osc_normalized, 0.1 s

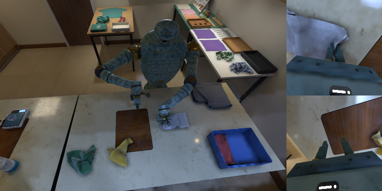R 458 -241 150, 0 0 -100, 100 1 0, 44. L 563 -38 18, 0 11 -99, 6 -99 -11, 8. Base. Camera 1016 -236 981, -61 5 -79, 8 100 -1

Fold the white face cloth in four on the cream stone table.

[0.000, 0.000, 0.000, 0.000, 0.000, 0.000, 0.20, -0.001, -0.008, 0.013, 0.000, 0.000, 0.000, 0.85, 0.000, 0.000, 0.000]
